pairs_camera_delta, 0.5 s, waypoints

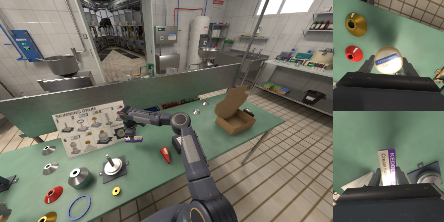R -226 190 767, 0 79 61, 2 61 -79, 41. L -687 431 435, 0 80 61, -80 36 -48, 75. Base. Camera 1544, 0 -80 -61

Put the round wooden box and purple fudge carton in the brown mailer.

R: position x=+71 y=-29 z=-62 rotation rx=+0.0 ry=+17.6 rz=+13.3 grip=-2 | L: position x=+90 y=-60 z=-11 rotation rx=+0.0 ry=+15.0 rz=+11.5 grip=-3 | base forward=+0 left=+0 turn_left=+0.0
